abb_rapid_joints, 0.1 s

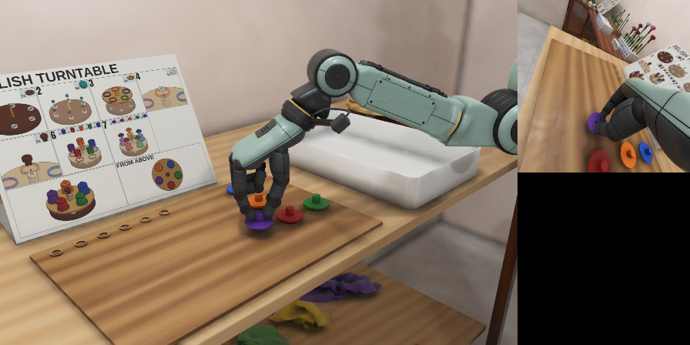R joints -52 19 94 2 -76 -2, 438 506 854, 0 0 -100, 58 82 0, 1, tips 19 42 149, 21 72 150, 8 53 83, -13 49 74. Torso joints 645. Base. Camera -123 1044 1245, 67 -64 -38, -69 -72 -1
MoveAbsJ [-52.4,18.8,93.9,1.7,-75.5,-2.3], vmax, fine, tool0;
g_MoveTo 1.2;
Set_thumb [19.4,42.1,148.9];
Set_index [21.4,72.2,150.0];
Set_middle [8.1,52.5,83.2];
Set_ring [-13.4,48.9,73.7];
Set_torso [645.1];
Set_base [0.0,0.0,0.0];

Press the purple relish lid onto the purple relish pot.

MoveAbsJ [-52.4,19.3,95.0,1.7,-77.3,-2.2], vmax, fine, tool0;
g_MoveTo 0.0;
Set_thumb [19.7,47.5,147.4];
Set_index [22.1,67.1,148.5];
Set_middle [8.0,52.4,81.8];
Set_ring [-13.4,49.8,72.3];
